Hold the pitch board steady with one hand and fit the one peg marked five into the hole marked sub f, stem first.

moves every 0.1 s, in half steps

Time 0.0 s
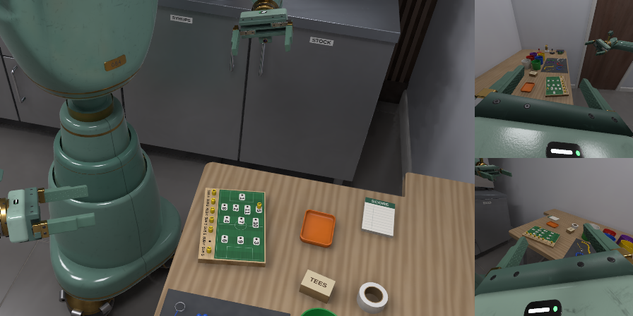C544 R454680401595507531531461413110e363673445 L531664508489507401403523512110e504663627

R500500500500500500492 L500500500500500500494
R505500504502502501500 L500502494504500499500
R516500510503502503487 L500504481511500500489
R526500517504504506500 L502508465517500500500
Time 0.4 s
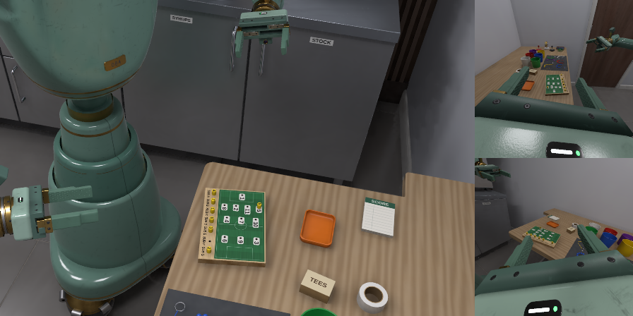C544 R456680402595508530531463412089e363673445 L531665505489512401403522513092e508661626

R534500523506506506484 L501514454524502498486
R539502527508508507500 L501516448530502498500e602430462
R544502530507510509483 L503518444533500497487e584458442
R546502533509510510500 L505518443535500497500
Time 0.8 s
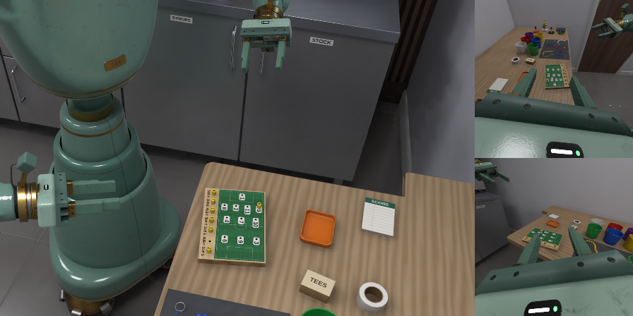C544 R466680409596513525527470409056e365676449 L531669492488534407404521520066e527650618

R548502532509508510483 L506518441537500498486
R548502532509508510500 L505518438537500498500
R548502532509510510483 L503518437537500498486
R546502533509510510500 L502516439535500497500
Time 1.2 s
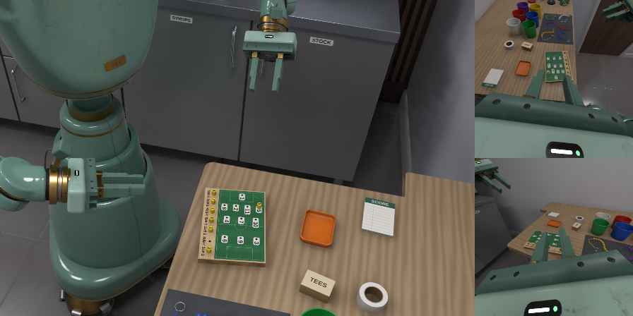C544 R477681416596518519523479405021e368679451 L532673479488558419404516525038e535655597

R546500533507508509486e525514513 L502514441535500497486
R548502534509508510500 L502516441537500498500
R548502532509510510495 L503516442537500498496
R548502532509510510500 L503514442535502497500
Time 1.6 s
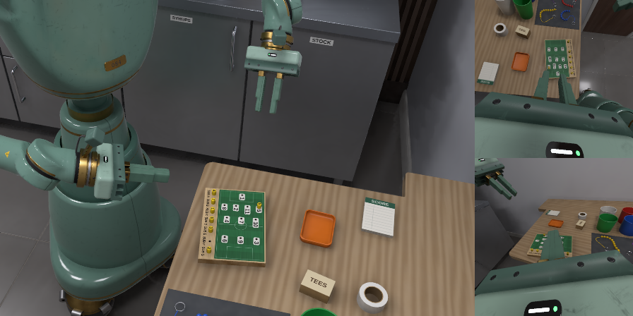C544 R487682423596524514518487402000e374681453 L533677466489577437405510529020e541652574

R548502534509510510500 L502514441535502497500
R546502533509508510500 L501514443535500495500
R546502533509508510500 L501512443535500495500
R544502530507508509500 L502510446533502497500
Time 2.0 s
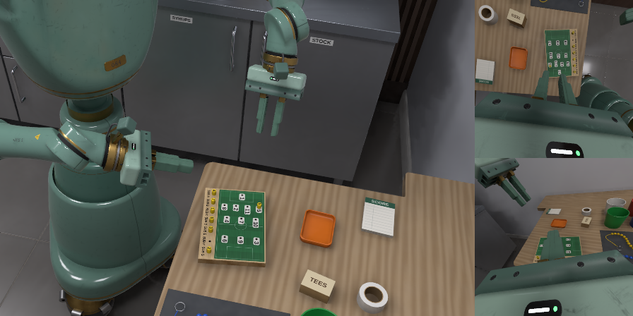C544 R498683430595530510512495401000e382683455 L533680453490591460405504532020e541643549

R539500527508508507500 L502510452529502497500
R530500523506506506500 L501506462522500499500
R522500516504504506500 L500504475515500499500
R511500510 L498502487509500499500
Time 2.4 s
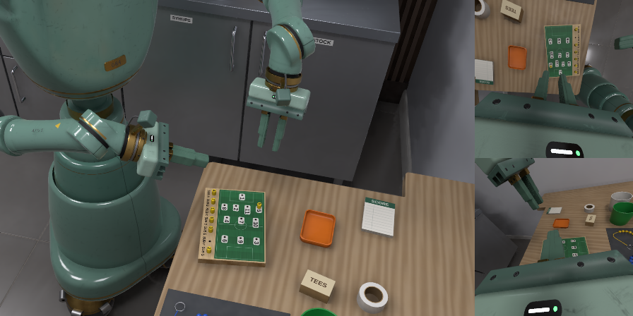C544 R504683434594534508508500400000e388684457 L534682445491596475406500533020e535635532

R504500506502502501500 L499500496
hold
hold
hold
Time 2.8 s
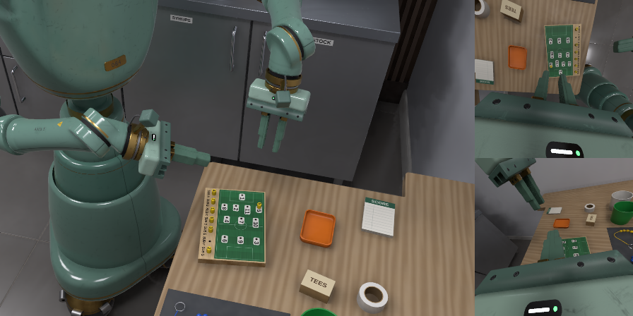C544 R504683434594534507508500400000e389685458 L534682445491597475405500533020e534634531

R498504499 L498504499
R500514500e494508487 L498516499e506504500
R500528500e490520475 L500530500e513512500
R500542500e488532475 L502542501e517524500
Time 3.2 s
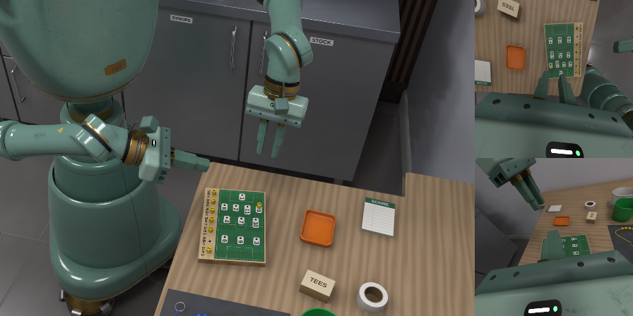C544 R504688434594534507507500400000e388687455 L534687445491597475405500533020e535636531

R500550500e488536479 L503548499e515532499
R499552502e491538482 L500552500e513536498
R499544502e495538485 L497544501500500500500e513534498
R500540500e496538486 L499540502e513534498
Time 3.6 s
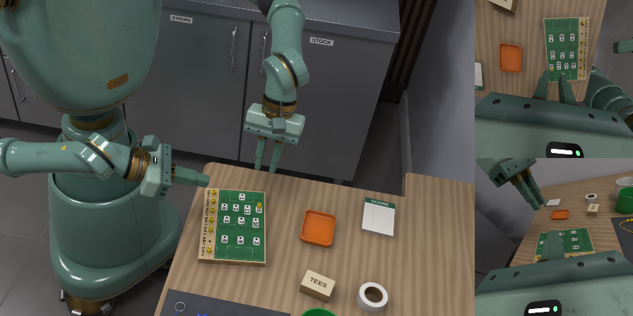C544 R504699434594534507507500400000e386695452 L534698445491597476405500533020e539643531

R500538500e496538488 L500538500e513534498
R499540502e498540489 L500540500e513534498
R497538501e498538489 L499538502e515534499
R498538499e498538489 L499536502e515534499
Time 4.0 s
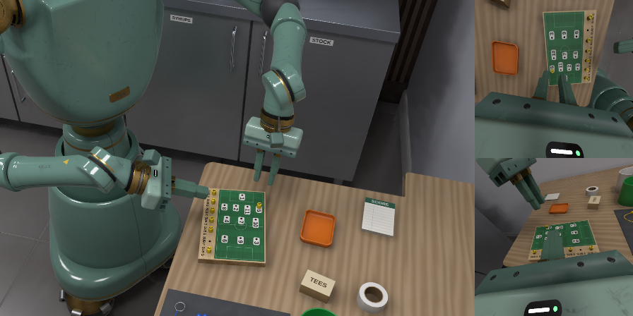C544 R504708434594534507508500400000e385703449 L534707445491597476405500533020e542651531

R500536500e500538489 L500536500e514532496
R499536502e500538489 L500536500e516532497
R499536502e498538489 L497536501e516532497
R499532502e498538487 L497534501e518530498
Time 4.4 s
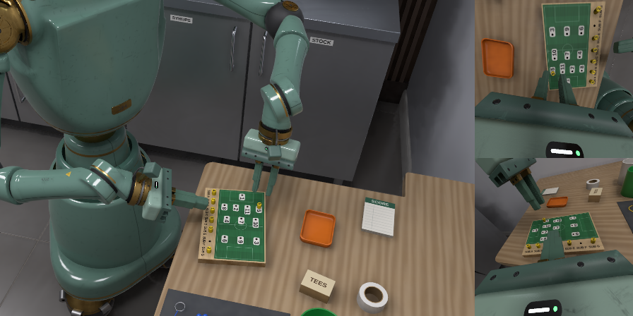C544 R504716434594534507507500400000e384712447 L534715445491597476405500533020e545658531

R499524502e501540485 L499522502e518526498
Re500522489 L499508502e513510498
Le504498499
hold
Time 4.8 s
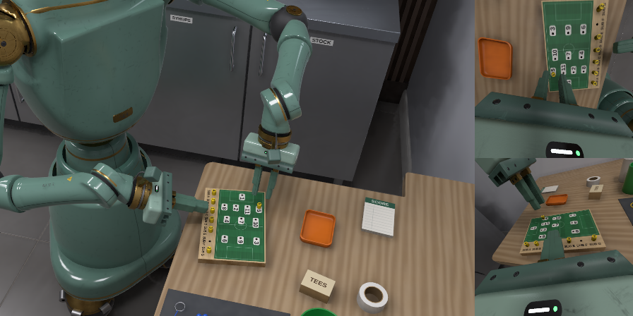C544 R504718434594534507507500400000e384717445 L534717445491597475405500533020e548660531

hold
hold
R500502500 L500502500
R498510499 L499508502
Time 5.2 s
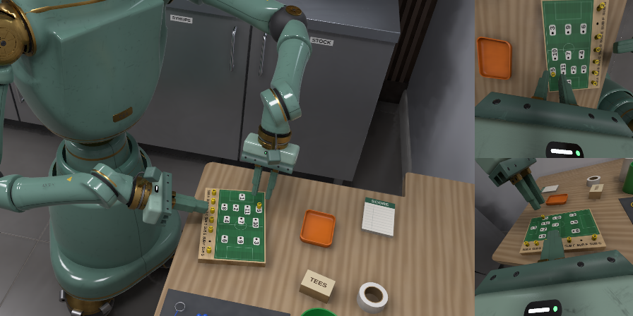C544 R504718434594534507508500400000e384717445 L534717445491597476405500533020e548661530

R498520499 L499518504
R500530500499500502500 L501526504501500498500
R500534500 L501530504
R500528500 L499528502
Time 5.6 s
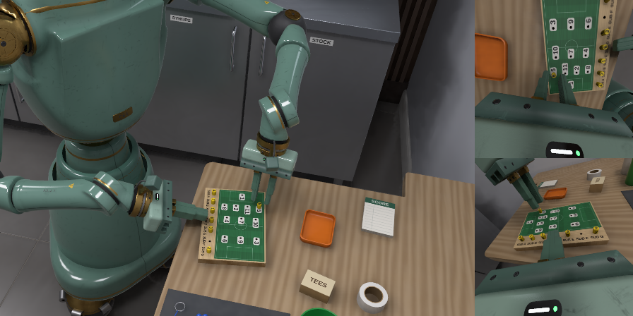C544 R504725434593535507508500400000e384717446 L534723446492597476405500533020e548663531

R499520502498498499500 L500524500
R499516502 L500518500
R498512499500500500500 L499512502
R497510501
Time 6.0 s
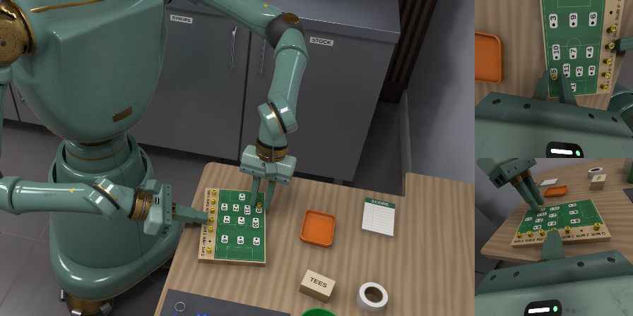C544 R504727434594534508508499400000e383717446 L534727446492597476405500533020e547665531

L500502500
hold
hold
hold
L500498500500500500480
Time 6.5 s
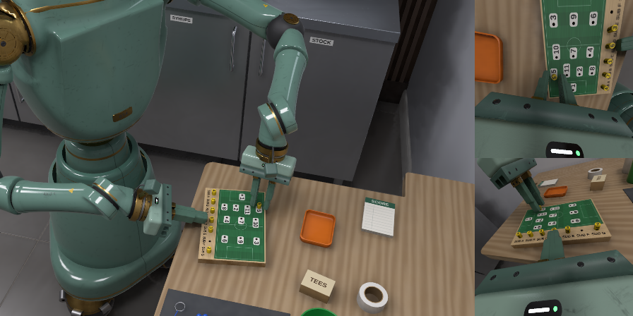C544 R504727434594533507508499400000e383717446 L534727446492597476405500533020e547666531

hold
hold
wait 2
L501494498
L501486498
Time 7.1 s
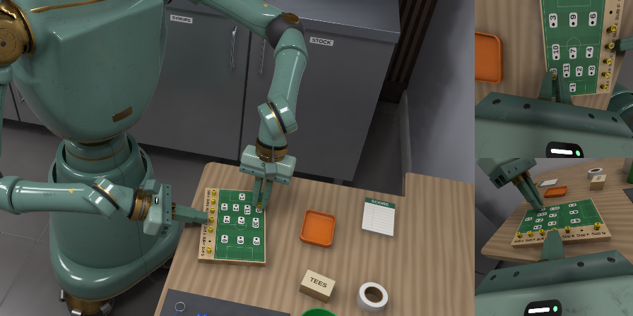C544 R504727434594533507508499400000e383717446 L534726446492597476405500533009e547665531

L501476498
L500472500
R500512500 L499472497
L493474491
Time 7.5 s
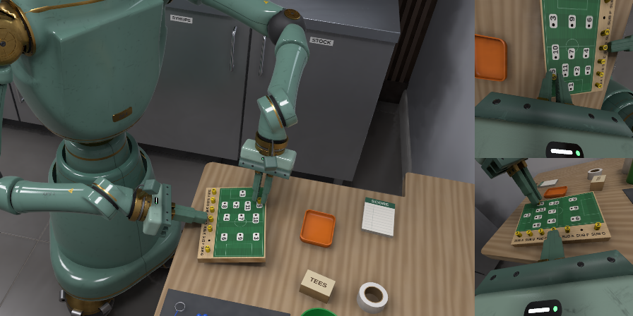C544 R504727434594533507508499400000e383717446 L533721445492597476405501533009e548663530

L476482477
L456490461
L438496448
L416500437
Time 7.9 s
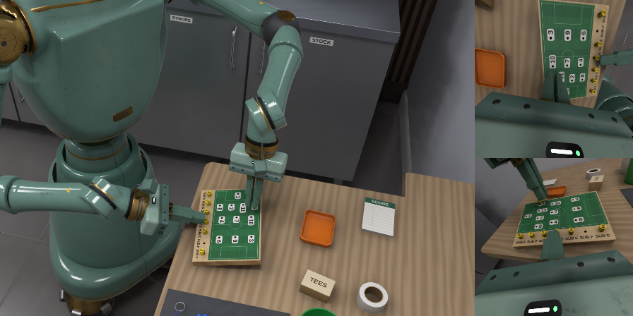C544 R503727434594533507508499400000e381717446 L525719437494597476405502533000e544660523

R513514507 L409508434
L438502447
R504510501 L468502472
hold
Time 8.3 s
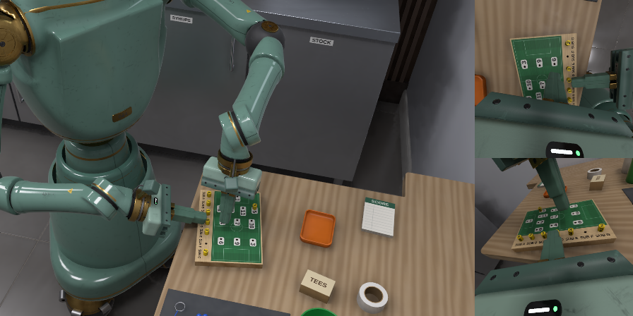C544 R504727434594533507508499400000e383717446 L514719428492597476405501532000e534661512

L500500500
L500500500
R500500500500500500500
hold
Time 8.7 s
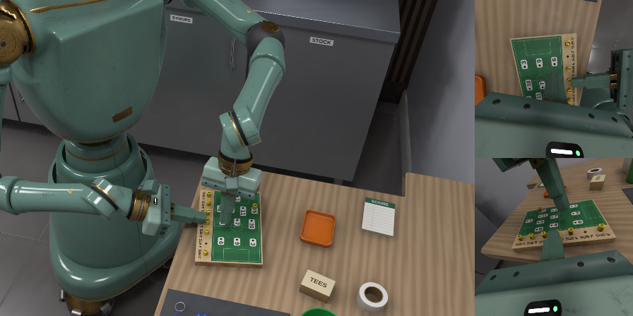C544 R504727434594533507508499400000e382717446 L514719428492597476405500533000e534661512

L502500501
hold
R502500501
R502498501 L501500503500500500510
R497486501 L516496516
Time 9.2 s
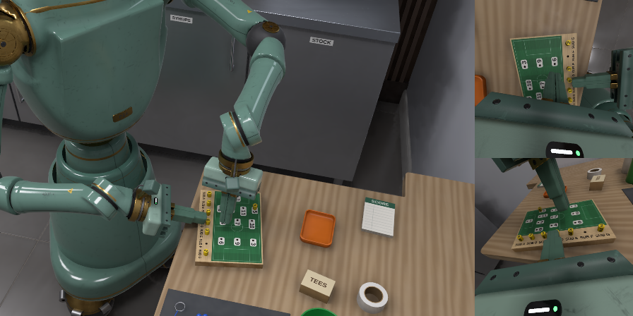C544 R504727434594533507508499400000e382717446 L514719428492597476405500533010e534661512

R496472501 L531494532500500500509
R506468502499500504500 L544492545
R525474502499498510500 L552492552
R546488501499496515500 L555494553
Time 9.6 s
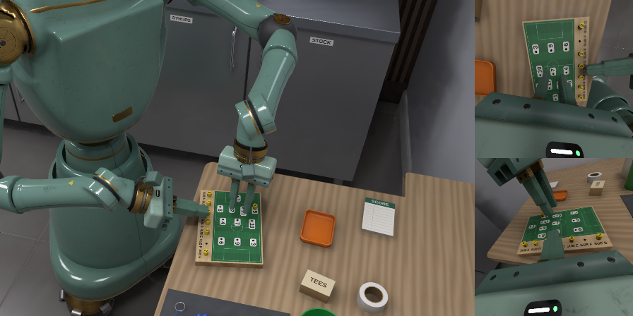C544 R506721434593537508509499400000e386716444 L523718437492597476405501533019e542660521

R559502502498498516500 L550502549
R561514502498498516500 L534516535
R552522501498498516500 L516528520
R534524501500498513500 L506532508
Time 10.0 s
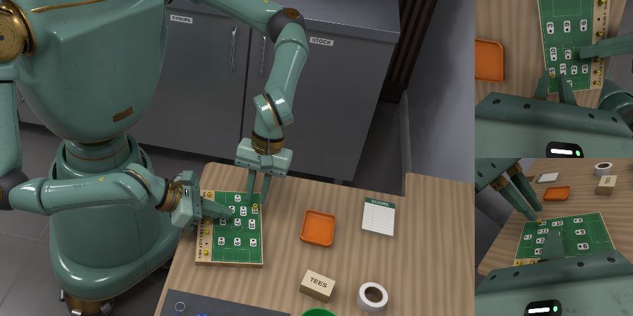C544 R519724434587548509511499401000e401714440 L531721445492597476405500533019e547662529

R516524502499498508500 L501528503501498498500
R506522502 L500522500
R502518501 L500514500
L500508500
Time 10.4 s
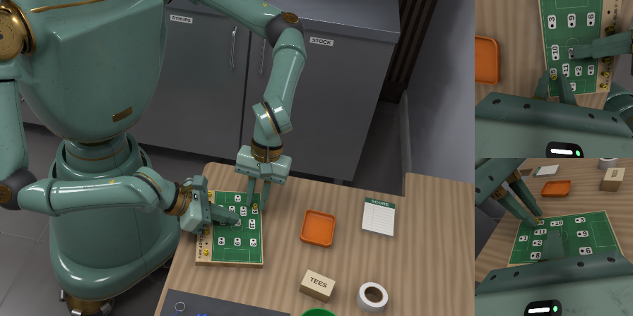C544 R521727434586550510512499401000e404714440 L531726445493597476405501532019e547664529

hold
hold
hold
L500498500500500500480
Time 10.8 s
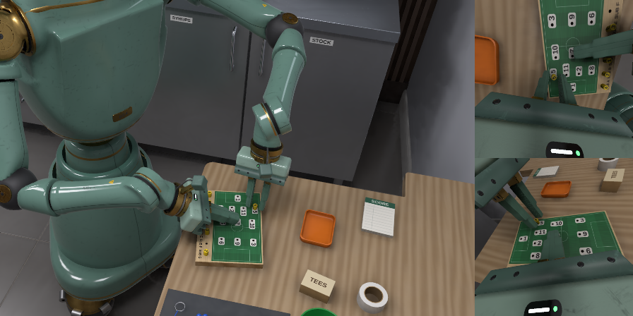C544 R521727434586549510512499401000e404714440 L531726445493597476405501532019e547665529

hold
hold
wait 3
L500496500
L500490500
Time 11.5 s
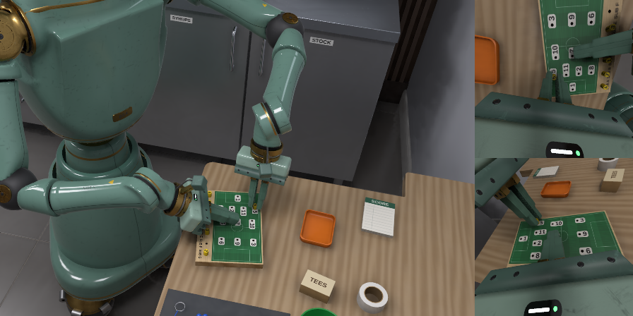C544 R521727434586549510512499401000e404714440 L531726445493597476405501532008e547665529

L500484500
L500482500
L500478500
L500478500
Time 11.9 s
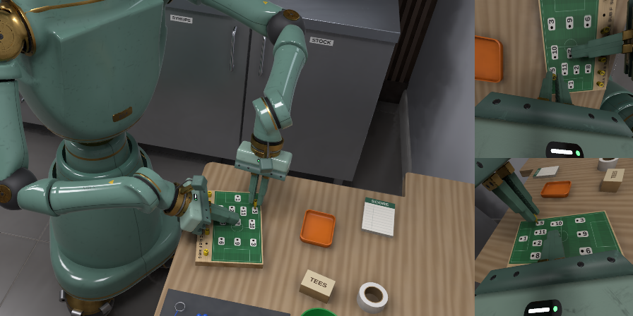C544 R521727434586549510512499401000e404714440 L531722445493597476405501532008e547662530

L501486498
hold
hold
hold
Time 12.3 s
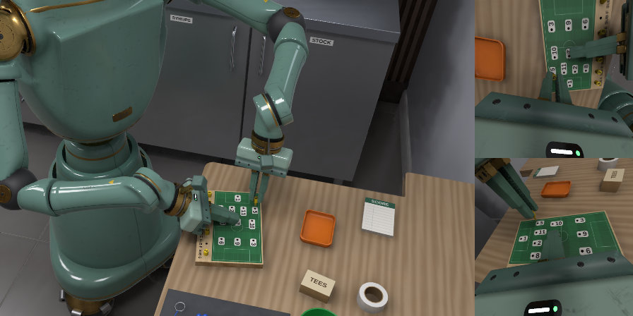C544 R521727434586549510512499401000e404714440 L531720445493597476405501532008e547661529

R496496501 L499494491
R489480500 L495490479
R473464499501500498500 L486488461
R451464500501500492500 L475488449
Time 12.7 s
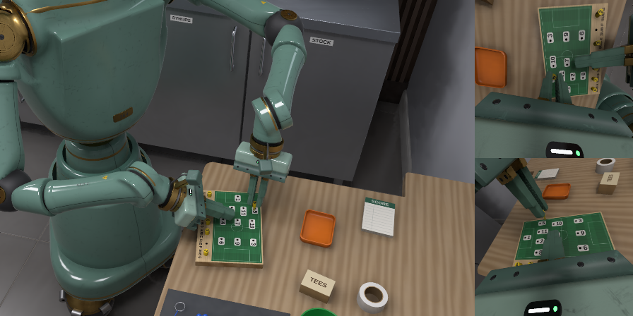C544 R517722434587549510512500401000e401713439 L529718439492597476405500532008e545660525

R437476499502500488500 L460490439
R433492498502500488500 L447494435498500499500
R444506497501500490500 L435500437
R460516499501500492500 L430502446
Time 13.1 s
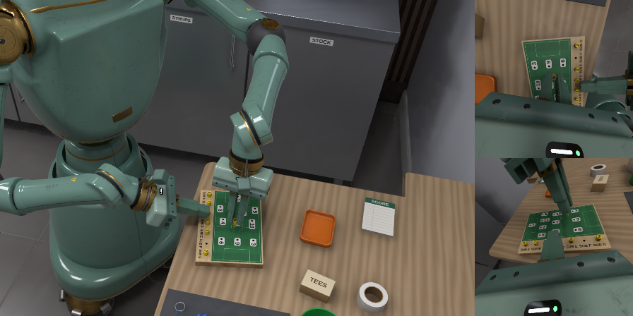C544 R504721433590542510511500401000e387714440 L517718425492597476405500532008e534659511

R479522499500500494500 L435506460
R492524499499500496500 L445508474
R497520501501500496500 L458510485
R501516503 L471510492
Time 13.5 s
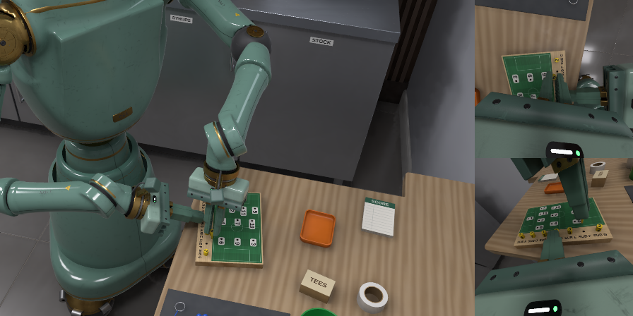C544 R502726433591539510511500401000e382715443 L507720420493597476405501532008e525660504

R502514501 L482510498
R500512500 L489508500
R497510501500498500500 L496506501
hold
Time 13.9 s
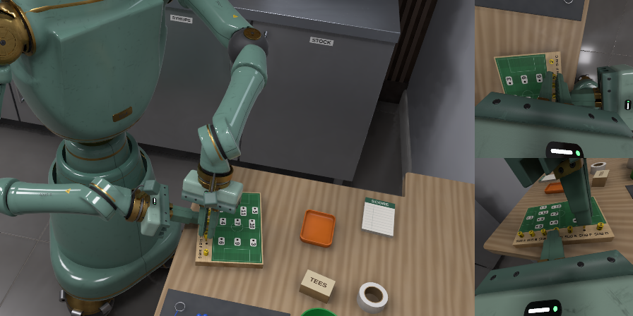C544 R502727433592537511512500401000e382715443 L505721420493597475405501532008e524661504

hold
hold
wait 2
L503500499
L503504499
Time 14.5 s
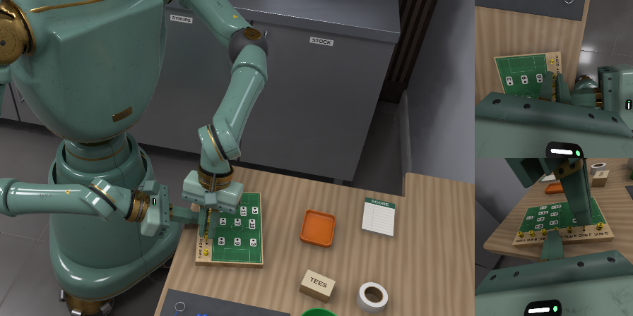C544 R502727433592537511512500401000e382715443 L505721420493597475405501532008e524661504

L501506498
L501506498
L500506500
L500506500
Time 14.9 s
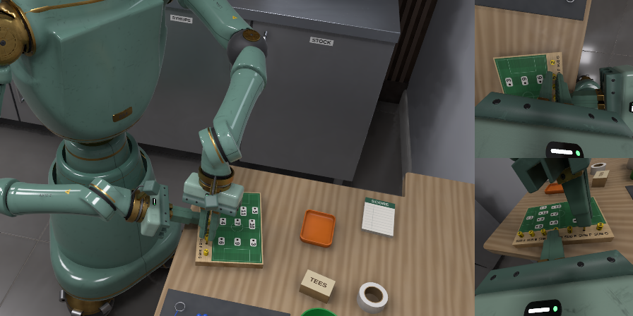C544 R502727433592537511512500401000e382715443 L505723419493597476405501532008e523662504

L500506500
L500508500
L500510500501500498500
L500512500
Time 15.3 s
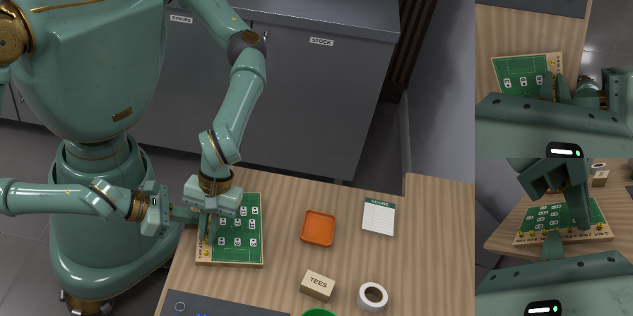C544 R502727433592537511512500401000e382715443 L505724419493597476405501532008e523663503

L500512500
L502510501
L502506501
L502504501
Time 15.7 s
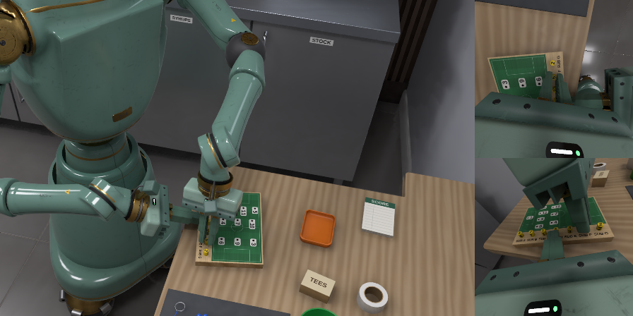C544 R502727433592537511512500401000e382715443 L505726419493597475405502532008e523664503

hold
hold
L500500500
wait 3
L500500500500500500510
L500500500500500500507
